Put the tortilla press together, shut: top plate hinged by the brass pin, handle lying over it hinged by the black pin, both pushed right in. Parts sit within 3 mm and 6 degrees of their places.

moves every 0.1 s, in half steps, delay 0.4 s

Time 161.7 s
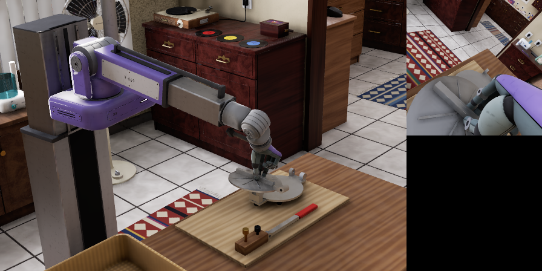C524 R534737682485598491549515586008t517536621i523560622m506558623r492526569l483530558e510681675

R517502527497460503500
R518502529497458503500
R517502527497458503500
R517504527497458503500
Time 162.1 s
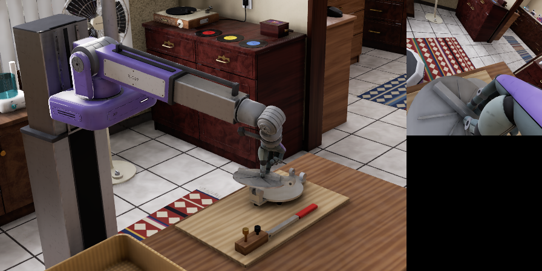C524 R538737687486598485522518596008t517536621i523560622m506558623r492526569l484530558e520681680

R517504527497460503500
R517504527497460503500
R517504527497458503500
R516504526497458500500
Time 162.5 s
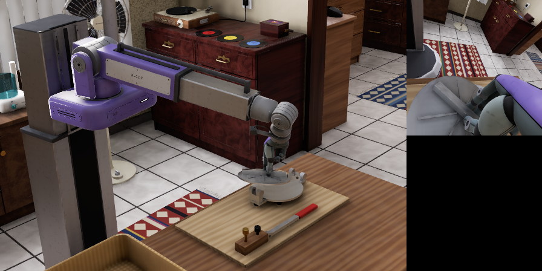C524 R542738692490597479493520598008t517536621i523560622m506558623r492526569l484530558e530681687

R517506527497458500500
R516506526496460501500
R516506526496460501500
R516506526497460500500
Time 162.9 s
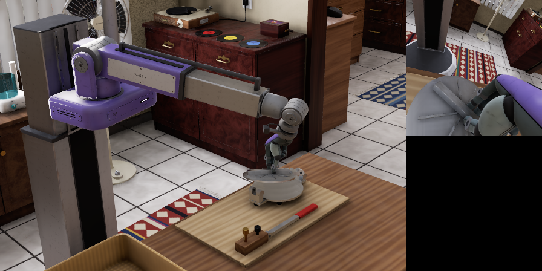C524 R546740698495597475465522591008t517536621i523560622m506558623r492526569l483530558e538683695

R512506524497464500500
R510504518497472500500
R505502512497482500500
R502500506499490498500
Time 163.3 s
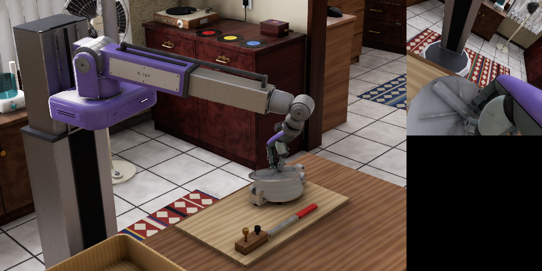C524 R550741703503596472441524577008t517536621i523560622m506558623r492526569l484530558e545684705

hold
R497498500
hold
hold
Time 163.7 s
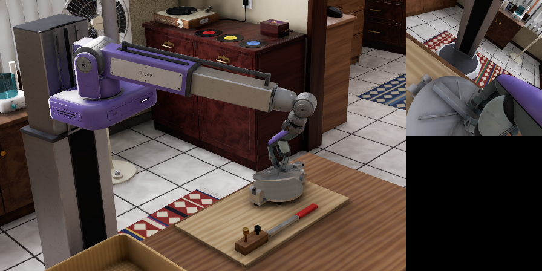C524 R553742706508596472428525565008t517536621i523560622m506558623r492526569l483530558e548685712

R497504500498494504500
R496508501498490507500
R496512501498492507500
R496512501
R493512504
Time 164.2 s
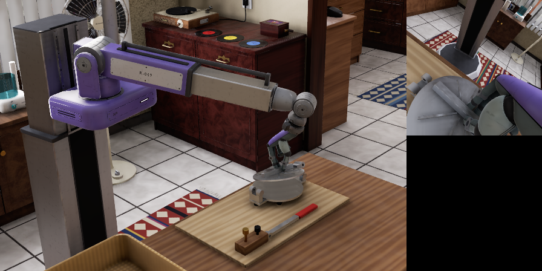C524 R553743706508596472428525564008t517536621i523560622m506558623r492526569l483530558e548685713

R491510505504500499500
R493514501515502503500
R499518493526502507500
R503520487530502509500
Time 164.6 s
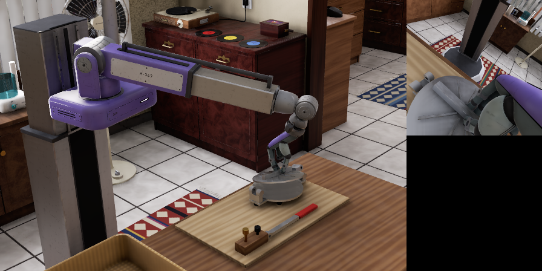C524 R553745706506595471424523560008t517536621i523560622m506558623r492526569l484530558e549688714

R502520490526502507500
R501516492521502506500
R501512494517500504500
R499510496511500504500
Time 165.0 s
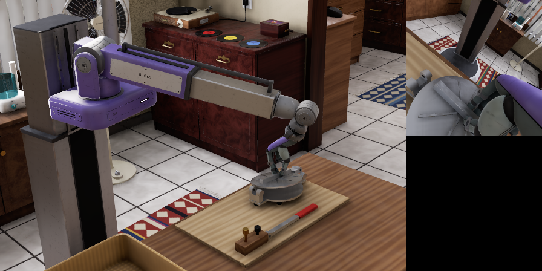C524 R552749707504598480424516563008t517536621i523560622m506558623r492526569l483530558e550692710

R499510496507500502500
R497506497
hold
R497502500
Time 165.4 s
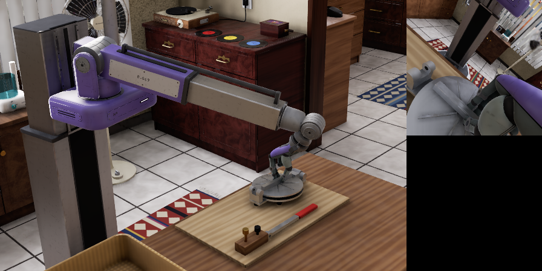C524 R553752706499600496424502565008t517536621i523560622m506558623r492526569l483530558e553697701

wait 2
R497504500t501516494i499493498m500490496
Rt499500500i500499500m500501500
Rt500499500i500501500
hold
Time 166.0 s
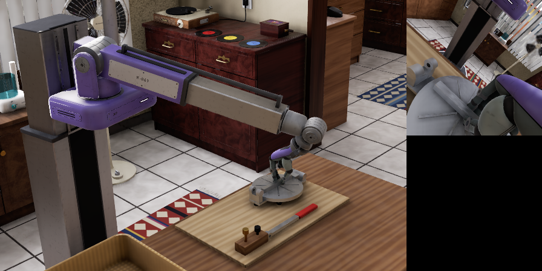C524 R553754705498600499424499565009t517536622i523560622m506558623r492526569l483530558e554699700

Rt500499500i500501500m500501500
Ri500501500m500502500
Rt500496500i500504500m500505500
Ri500503500m500505500
Rt500495500i500501500m500505500
Ri500499500m500505501
R497500500499500498500t499495501i500498500m500505502
